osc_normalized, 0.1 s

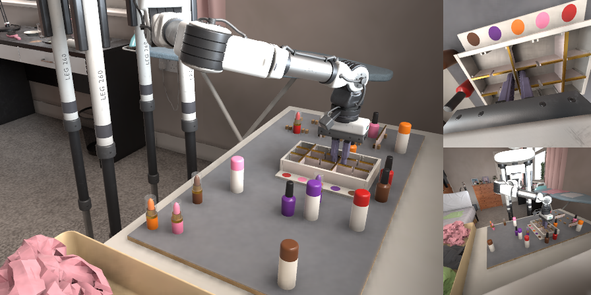R 697 203 49, 0 1 -100, -95 -31 0, 13. Base. Camera 1224 -638 540, -69 59 -43, 65 76 0

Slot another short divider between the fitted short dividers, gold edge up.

[0.000, 0.000, 0.000, 0.000, 0.000, 0.000, 0.77, 0.000, 0.000, 0.000]
